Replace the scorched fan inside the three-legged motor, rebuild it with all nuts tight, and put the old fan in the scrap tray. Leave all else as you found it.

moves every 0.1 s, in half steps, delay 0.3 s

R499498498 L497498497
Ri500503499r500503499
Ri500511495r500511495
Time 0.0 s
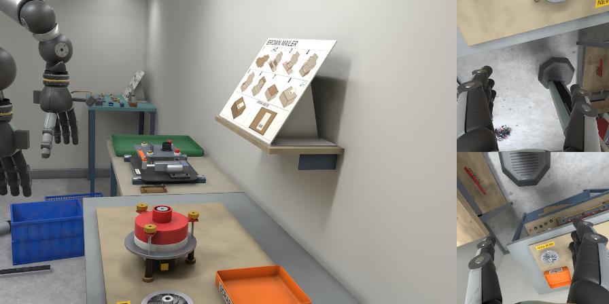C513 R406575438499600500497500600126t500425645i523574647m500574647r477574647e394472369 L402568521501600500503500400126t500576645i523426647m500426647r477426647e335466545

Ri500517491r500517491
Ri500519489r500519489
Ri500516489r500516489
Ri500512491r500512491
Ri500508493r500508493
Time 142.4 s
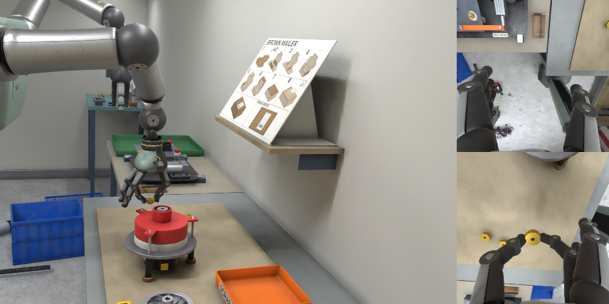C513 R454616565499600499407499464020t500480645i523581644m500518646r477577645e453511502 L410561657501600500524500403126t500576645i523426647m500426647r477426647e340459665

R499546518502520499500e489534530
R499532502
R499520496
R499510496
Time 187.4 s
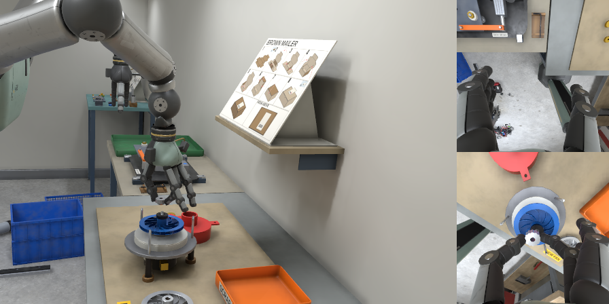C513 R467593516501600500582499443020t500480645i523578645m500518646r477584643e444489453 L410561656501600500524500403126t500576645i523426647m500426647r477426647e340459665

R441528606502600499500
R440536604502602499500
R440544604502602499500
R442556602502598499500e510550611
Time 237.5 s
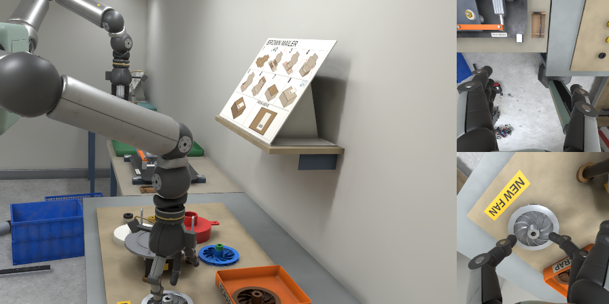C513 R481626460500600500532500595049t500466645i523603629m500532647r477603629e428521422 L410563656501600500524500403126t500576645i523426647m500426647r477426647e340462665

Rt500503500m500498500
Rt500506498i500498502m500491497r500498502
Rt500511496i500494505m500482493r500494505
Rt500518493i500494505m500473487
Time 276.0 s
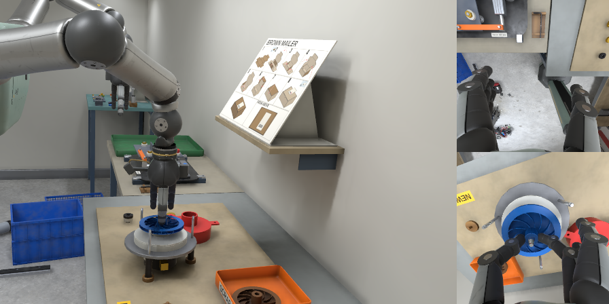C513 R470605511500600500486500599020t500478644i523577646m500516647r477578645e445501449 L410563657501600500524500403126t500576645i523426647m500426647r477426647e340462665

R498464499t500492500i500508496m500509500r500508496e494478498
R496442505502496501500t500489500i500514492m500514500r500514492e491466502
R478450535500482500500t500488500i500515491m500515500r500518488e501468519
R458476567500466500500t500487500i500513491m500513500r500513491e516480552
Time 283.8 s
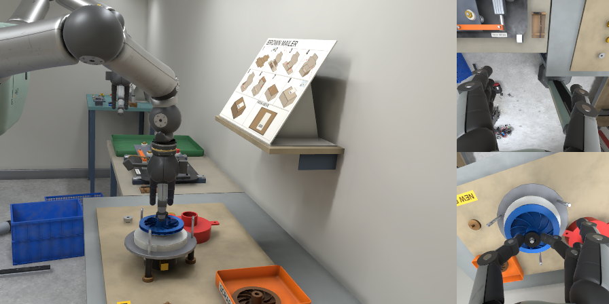C513 R470604511500600500486500599024t500477645i523578645m500519646r477580645e445500449 L410563657501600500524500403126t500576645i523426647m500426647r477426647e340462665

hold
Rt500505498m500494498
R499498498t500501500m500499500
Rt500499500m500501500
hold
R498496499t500499500m500501500
R498490499t500499500
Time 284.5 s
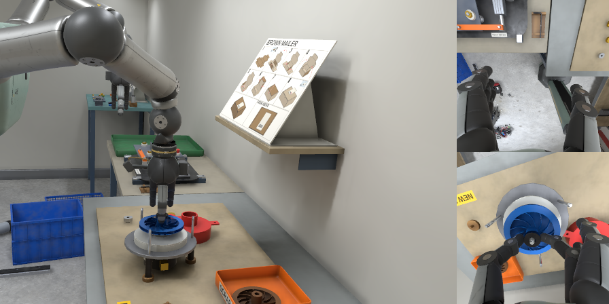C513 R470604511500600500486500599027t500476645i523578645m500521646r477580645e445500448 L410563657501600500524500403126t500576645i523426647m500426647r477426647e340462665

R498468499t500495500i500502499m500505500r500502499
R495450505502496501500t500490500i500512494m500509500r500512493
R478456533500468500500t500488500i500514492m500512500r500517489e502468523
R460476568500436500500t500488500i500514492m500513500r500516489e515470556
R449504592498414499500t500491500i500513491m500511500r500511491e527484582
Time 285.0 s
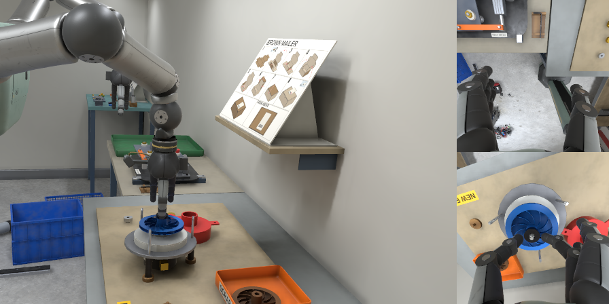C513 R470598511500600500485500599036t500472645i523581643m500525646r477583643e443497447 L410563657501600500524500403126t500576645i523426647m500426647r477426647e340462665

R441526606498400499500i500510492r500508494e532498602
R441540608500398500500i500507494r500505496e528504608
R442546604502400501500
R443550600500404500500
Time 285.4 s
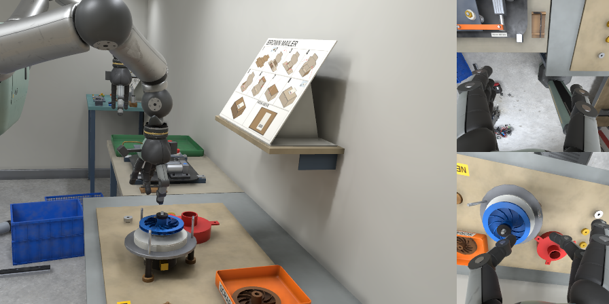C513 R459598530500600500431500572060t500460645i523598633m500538646r477600631e448493464 L410563657501600500524500403126t500576645i523426647m500426647r477426647e340462665

R443552600500404500500r500502498
R443554600502404501500e497524624
R446556595502408501500e488526617
R453554580501420498500e484530601
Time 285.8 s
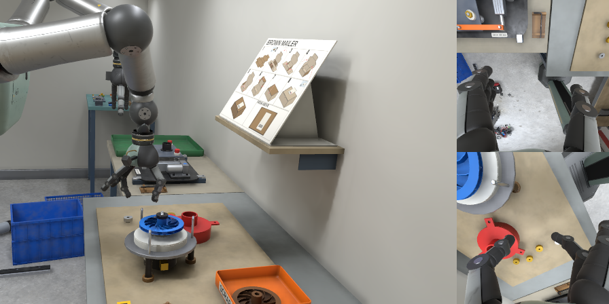C513 R447609553500600499400500506062t500459645i523602630m500539646r477600631e452497490 L410563657501600500524500403126t500576645i523426647m500426647r477426647e340462665

R460552568502434499500e479528590
R476542541502458501500e487528554
R487532517500478500500e494526529
R495518503e499514510
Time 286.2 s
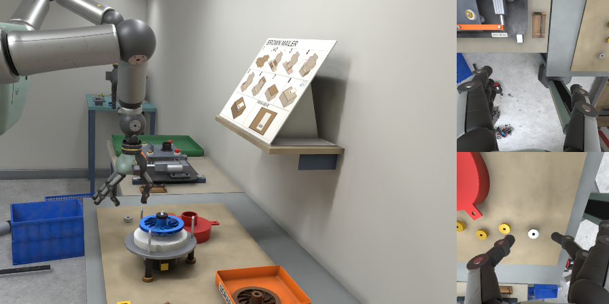C513 R437621572500600500415500447062t500459645i523602630m500539646r477601631e448503513 L410564657501600500524500403126t500576645i523426647m500426647r477426647e340462665

Re499504504
hold
hold
hold
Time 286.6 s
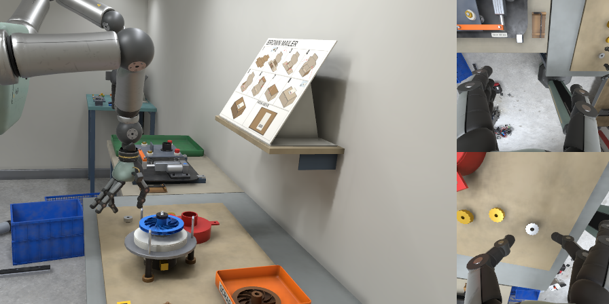C513 R435626574500600500421500439062t500459645i523602630m500539646r477601631e447506517 L410563657501600500524500403126t500576645i523426647m500426647r477426647e340462665

hold
hold
hold
hold
R501516496500492500500t500503500m500497500r500502498
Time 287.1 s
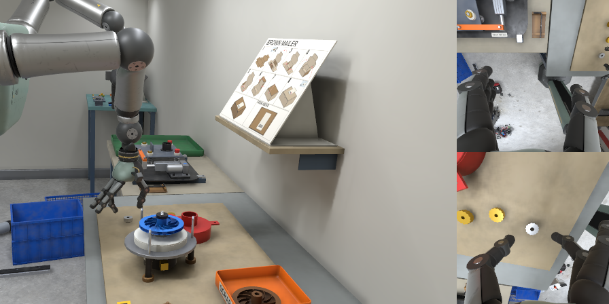C513 R435626575500600500420500439062t500459645i523602630m500539646r477601631e447506517 L410563657501600500524500403126t500576645i523426647m500426647r477426647e340462665

R502532494500486500500t500507500m500493500
R500534494t500510500m500490500
R499526496502496501500t500512500m500489500
R499516498t500512500m500488500
R499510498t500512500m500488500
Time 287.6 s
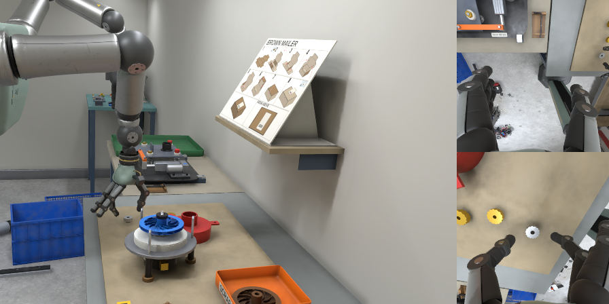C513 R435631574499600500424499435055t500463645i523602630m500535646r477600631e447510518 L410563657501600500524500403126t500576645i523426647m500426647r477426647e340462665

R499504498t500512500m500488500
Rt500503499m500496499r500502498
Rt500508497i500497503m500490496r500500499
Rt500512495i500494505m500482492r500497502
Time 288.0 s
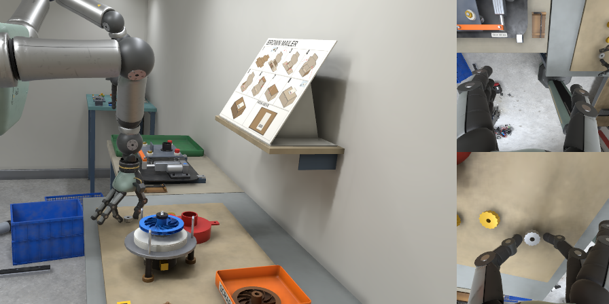C513 R436634574499600500425500434028t500476645i523602630m500522647r477600632e448512518 L410563657501600500524500403126t500576645i523426647m500426647r477426647e340462665

Rt500515495m500479492r500495504
Ri500494505r500495504
Ri500494505r500497502
Ri500493505r500498502
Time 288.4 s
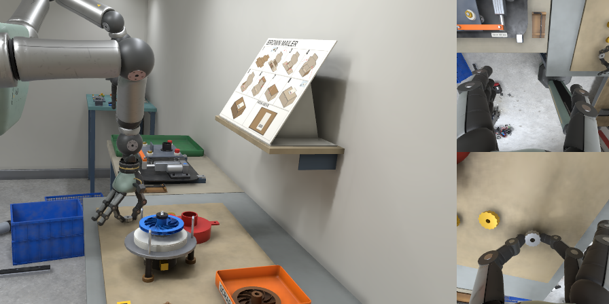C513 R436634574499600500425500434020t500480644i523598633m500518645r477595636e448512518 L410563657501600500524500403126t500576645i523426647m500426647r477426647e340462665

Rr500498501
R499488498
R499472496501498498500i500496503m500479491
R503448488501492498500i500495503r500502499
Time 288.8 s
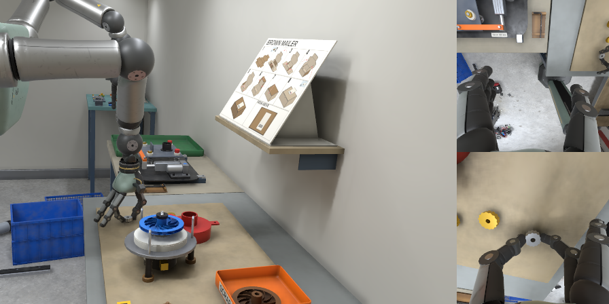C513 R435634574499600500425500434020t500480644i523591639m500518646r477591639e448512518 L410563657501600500524500403126t500576645i523426647m500426647r477426647e340462665

R511428476500484500500i500496502
R523414455500468500500i500499500e501422452
R533412433500452500500i500499501e497412435
R540416418498440499500i500497502e493414421
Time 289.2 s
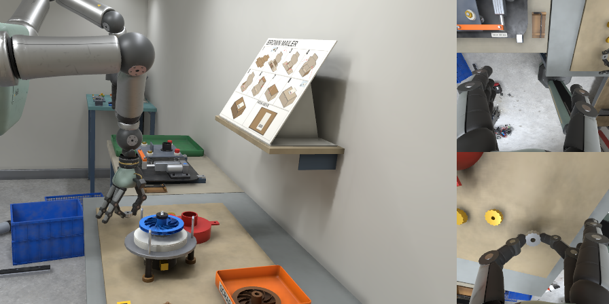C513 R436626573500600501428500431020t500480644i523586642m500518646r477586642e448504514 L410563657501600500524500403126t500576645i523426647m500426647r477426647e340462665

R546422409498432501500i500498501e490424410
R547430405499428502500i500502499e494452396
R550434402500426500500i500501499e496474381
R551440398498422499500e495494378
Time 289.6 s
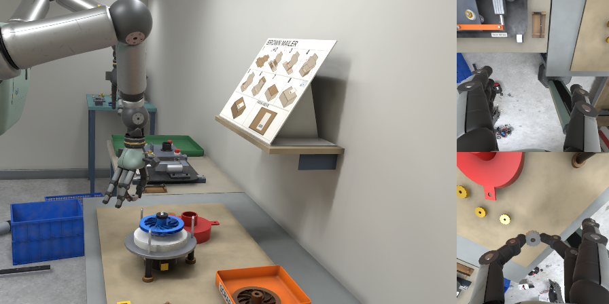C513 R444608558500600500459500409020t500480644i523584643m500518646r477588640e447485497 L410563657501600500524500403126t500576645i523426647m500426647r477426647e340462665

R554448395498420499500i500501499e489504383
R557452393498418499500i500499500e484510387
R551460398498420499500i500497501e478512400
R547474405498428499500e479518419
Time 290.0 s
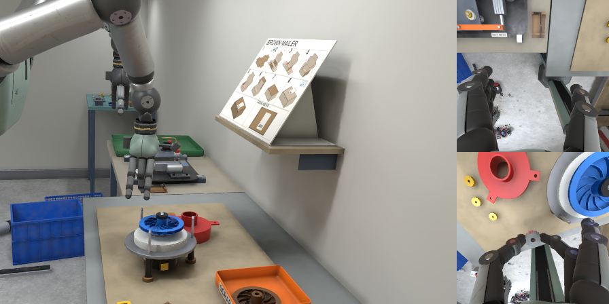C513 R456594536500600501515501401020t500480644i523584643m500518646r477588640e445482469 L410563657501600500524500403126t500576645i523426647m500426647r477426647e340462665

R541488420498438499500i500496502e485520442
R525506449498458501500
R512520472498478499500
R503516490
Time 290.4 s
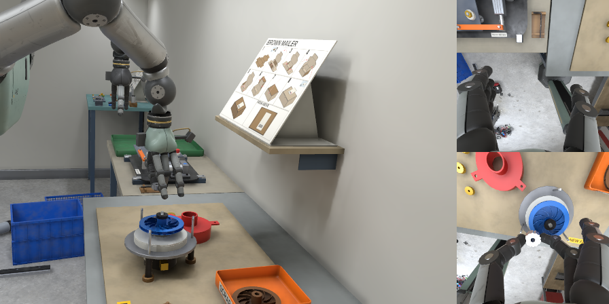C513 R468587515500600501565501424020t500480644i523581644m500518646r477588640e440485450 L410563656501600500524500403126t500576645i523426647m500426647r477426647e340462665

hold
R498498499500500500500
hold
hold
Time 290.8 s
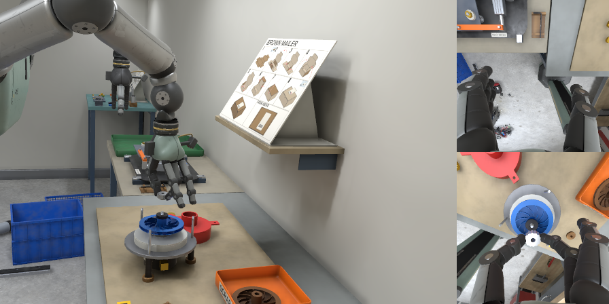C513 R471590510500600500576500435020t500480644i523579645m500518646r477588640e440487448 L410563657501600500524500403126t500576645i523426647m500426647r477426647e340462665

hold
R498514501
R497530503
R498532501
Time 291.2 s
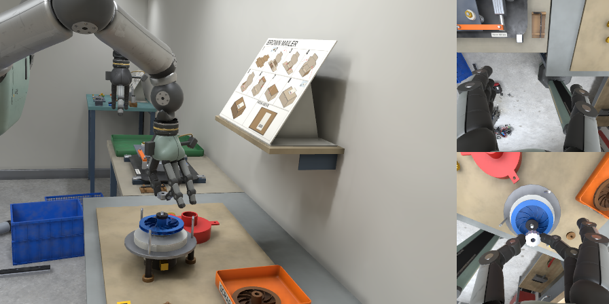C513 R471590510500600500576500435020t500480644i523579645m500518646r477588640e440487449 L410563657501600500524500403126t500576645i523426647m500426647r477426647e340462665

R498524499
R498516499
R498510499
R499506498
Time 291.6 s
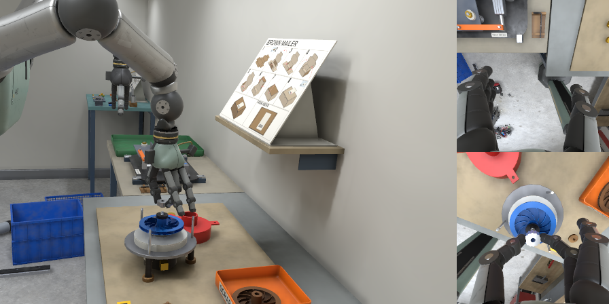C513 R470596510500600500576500435020t500480644i523579645m500518646r477588640e442490450 L410563657501600500524500403126t500576645i523426647m500426647r477426647e340462665

R497504497
R498502499
R498502499
hold
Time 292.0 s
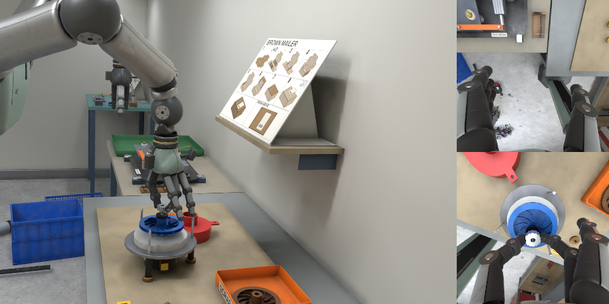C513 R470598510500600500576500435020t500480644i523579645m500518646r477588640e443491450 L410563657501600500524500403126t500576645i523426647m500426647r477426647e340462665

hold
hold
R498498499500516500500
R498500499500534500500t500514495i500499500m500478491
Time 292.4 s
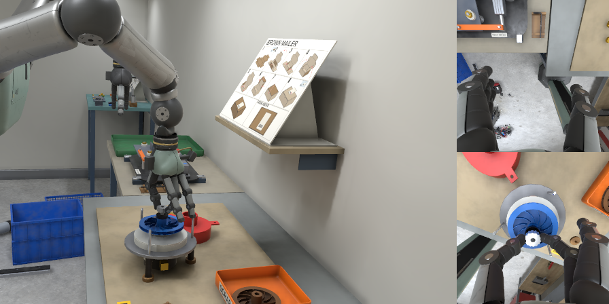C513 R471599510500600500576500435020t500480644i523579645m500518646r477588640e443492450 L410563657501600500524500403126t500576645i523426647m500426647r477426647e340462665

R499500498500552500500
R499500498500568500500
R499500498502588501500e501510496
R499500498502606501500
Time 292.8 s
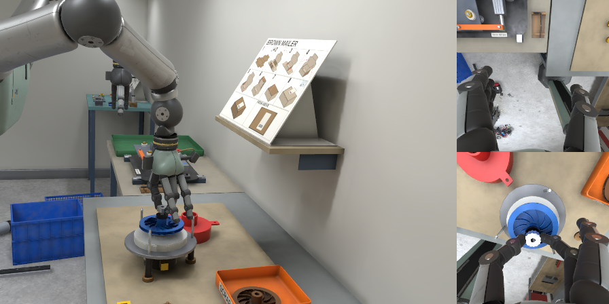C513 R471599510500600500553500415020t500480644i523578645m500518646r477588640e443493450 L410563657501600500524500403126t500576645i523426647m500426647r477426647e340462665

R499500498500612500500
R498500499500610500500
R498500499500612500500
R499500498500614500500e502512499
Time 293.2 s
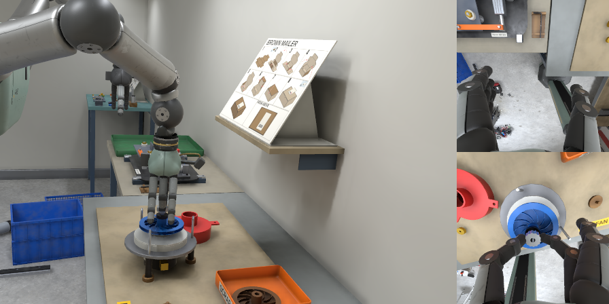C513 R471599510499600500488500401020t500480644i523578645m500518646r477588640e443496448 L410563657501600500524500403126t500576645i523426647m500426647r477426647e340462665

R499500498501614498500
R498500499501612498500
R498500499500614500500
R499500498502614501500e501500502
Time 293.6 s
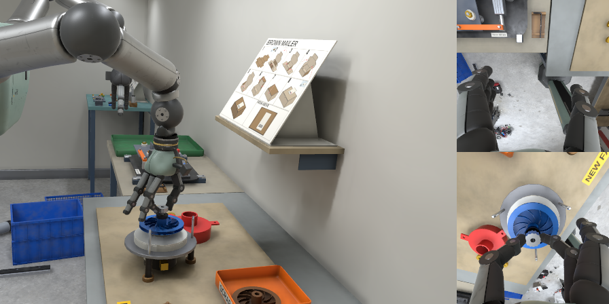C513 R470599510500600500418500443020t500480644i523578645m500518646r477588640e444499447 L410563657501600500524500403126t500576645i523426647m500426647r477426647e340462665

R499500498502614501500e500492506
R498498499500614500500
R498498499500612500500e502508501
R499500498500614500500e501494504
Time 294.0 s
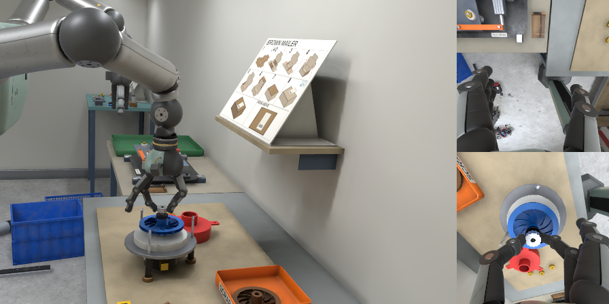C513 R470599510499600500406499534020t500480644i523578645m500518646r477588640e444500446 L410563657501600500524500403126t500576645i523426647m500426647r477426647e340462665

R499500498500614500500e501492504
R498498499501614498500
R498498499501612498500e501508496
R499498498502614501500e500492506
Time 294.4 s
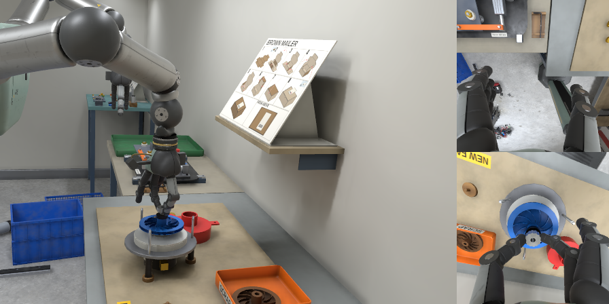C513 R470599510499600500455500589020t500481644i523578645m500518646r477588640e444500447 L410563657501600500524500403126t500576645i523426647m500426647r477426647e340462665

R499496498502614501500
R499496498500612500500e502506501
R498496499500614500500e503500505
R498496499500604500500e502490509
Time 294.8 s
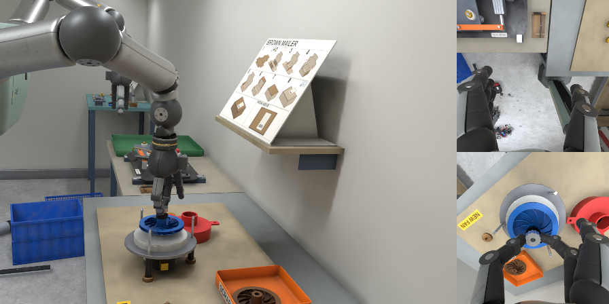C513 R470599510500600501547500588020t500480644i523578645m500518646r477588640e444501446 L410563657501600500524500403126t500576645i523426647m500426647r477426647e340462665

R499496498500568500500
hold
hold
hold
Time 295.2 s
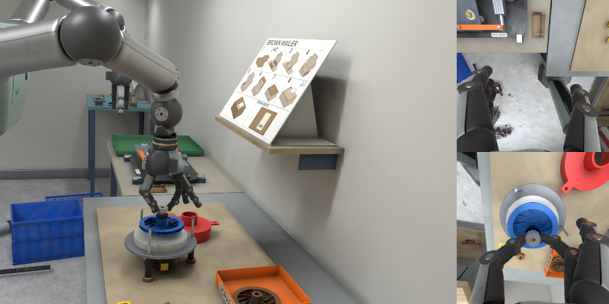C513 R470599510499600500589500545020t500480645i523578645m500518646r477588640e444500447 L410563657501600500524500403126t500576645i523426647m500426647r477426647e340462665

R499498498500500500500
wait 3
R499496498500496500500t500509497m500486495
R499496498500490500500t500501499m500498499
R499496498500480500500t500499500m500501500
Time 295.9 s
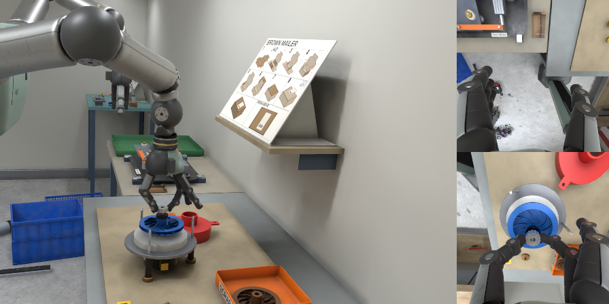C513 R470599510499600500589501545020t500480645i523578645m500518646r477588640e444500447 L410563657501600500524500403126t500576645i523426647m500426647r477426647e340462665

R501496498501464498500
R499498498500430500500t500499500
R498498499500398500500m500501500e500484508
R498498499500386500500t500498500m500502500
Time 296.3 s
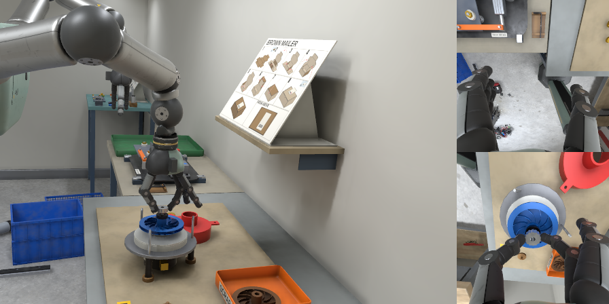C513 R471599510500600500577500564024t500478645i523578645m500520646r477588640e444500447 L410563657501600500524500403126t500576645i523426647m500426647r477426647e340462665

R496498499500382500500
R496500499500382500500m500501500e499482510
R496500499500380500500i500510495r500506496
R496498499498382499500i500516491m500501500
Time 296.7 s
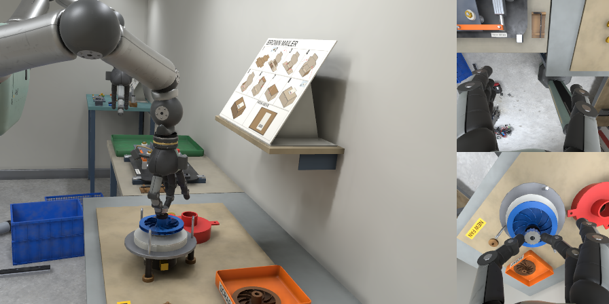C513 R470599510500600500514500599027t500477645i523578645m500522646r477588640e443497447 L410563657501600500524500403126t500576645i523426647m500426647r477426647e340462665

R496498499498382499500i500516490r500510492
R499498498500382500500i500514490e501502502
R497500497500382500500i500510493r500507494
R497500497500384500500r500507494
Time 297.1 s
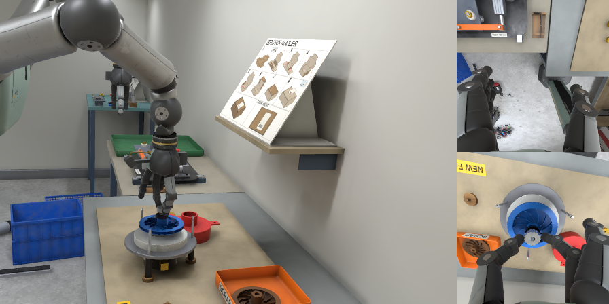C513 R470599510500600500431500573029t500476645i523591638m500522646r477593637e443493449 L410563657501600500524500403126t500576645i523426647m500426647r477426647e340462665

R499498498500382500500t500499500i500503497e503504505
R499498498500382500500r500506495
R499498498500382500500i500501498e502504501
R499498498500382500500i500502498r500504496
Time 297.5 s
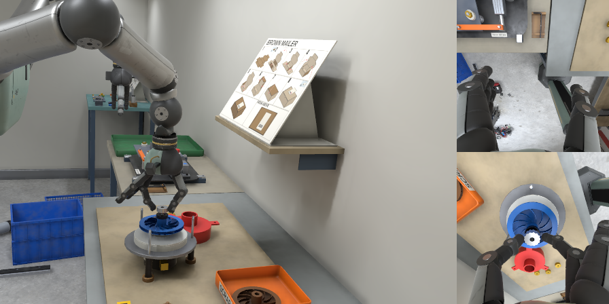C513 R470599510499600500402500481029t500476645i523601631m500523646r477599633e443493449 L410563657501600500524500403126t500576645i523426647m500426647r477426647e340462665

R499500498500382500500i500502498r500502498
R499500498501382498500e501502502
R498498499501384498500r500503497e502510499
R498498499500380500500i500505495
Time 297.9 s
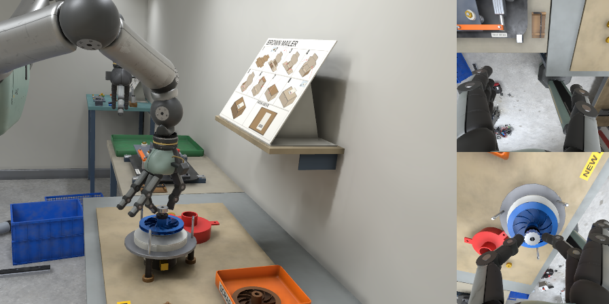C513 R470599510499600500443500418030t500475645i523598633m500523646r477601631e443493449 L410563657501600500524500403126t500576645i523426647m500426647r477426647e340462665

R499498498498384499500
R499498498500382500500e501504502
R498498499500390500500
R498500499500432500500
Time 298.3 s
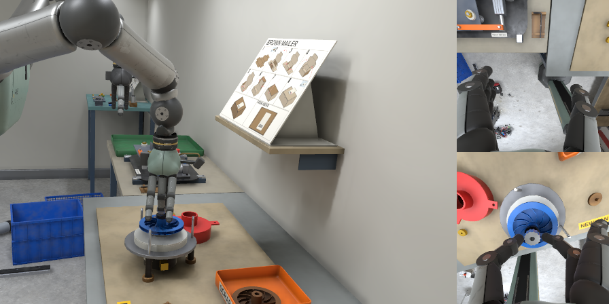C513 R470599510500600500528500404030t500475645i523597634m500523646r477601631e443493449 L410563657501600500524500403126t500576645i523426647m500426647r477426647e340462665

R498498499
hold
hold
R499500498501504498500t500502500m500499500r500502498
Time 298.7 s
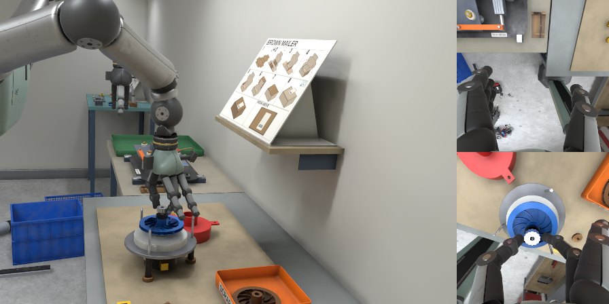C513 R470599510499600500572500431030t500475645i523598633m500523646r477601631e443493449 L410563657501600500524500403126t500576645i523426647m500426647r477426647e340462665

R499500498501508498500t500505500m500495500
R499500498500516500500t500505500
R499500498500530500500t500501500m500495500
R499500498500566500500t500502500m500499500
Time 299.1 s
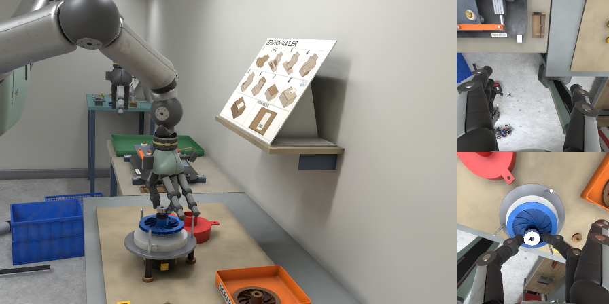C513 R470599510500600500570500429027t500477645i523598633m500521646r477600631e443493449 L410563657501600500524500403126t500576645i523426647m500426647r477426647e340462665

R499500498500600500500t500508498i500504497m500491497r500501499
R499498498502616501500t500514495i500501500m500483493r500498502
R497498497502620501500t500517493i500496503m500477489r500495504e502514494
R497498497500620500500i500493506m500478490r500493505
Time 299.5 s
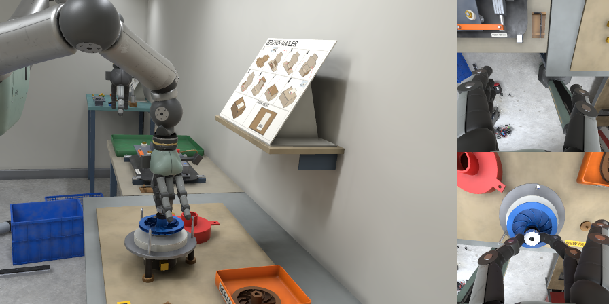C513 R470599510500600500531500405023t500478645i523598633m500518647r477600632e443496448 L410563657501600500524500403126t500576645i523426647m500426647r477426647e340462665

R496498499500616500500t500517493i500493505m500477490r500493505
R498498499500618500500i500496503r500493505
R499498498500618500500i500497502r500493504e502512499
R498498499501618498500i500496502r500494504e501500502
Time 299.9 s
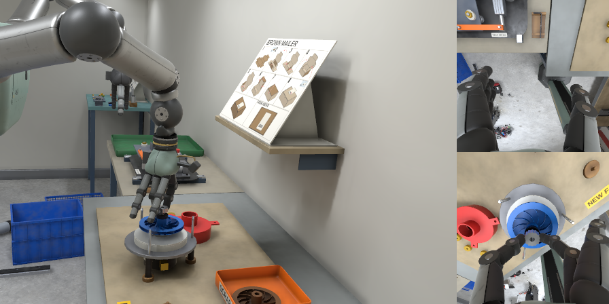C513 R470599510499600500444500417020t500479645i523592638m500517646r477593637e443500446 L410563657501600500524500403126t500576645i523426647m500426647r477426647e340462665

R498498499501618498500t500516494i500498501e501494504
R498498499500620500500i500497502r500496502
R499498498502616501500i500495503r500498501e501506502
R499498498502618501500i500496502e500492506
